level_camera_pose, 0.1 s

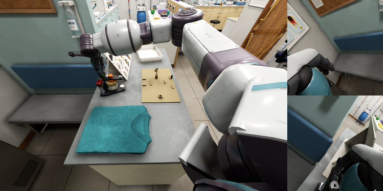R -299 430 648, -2 100 -1, -11 1 99, 14, tips 21 40 153, 34 75 154, 9 74 155. L -564 105 208, 0 100 0, 73 1 -68, 119, tips 22 14 152, 30 -130 154, 6 -130 154. Base. Head -47 45. Camera 573, 0 71 70, 100 0 0
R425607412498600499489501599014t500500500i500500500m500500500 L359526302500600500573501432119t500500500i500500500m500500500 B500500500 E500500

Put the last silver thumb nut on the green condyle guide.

R425608412500600500539500592001t502519494i498491497m500490496 L359527302500600500573501432119
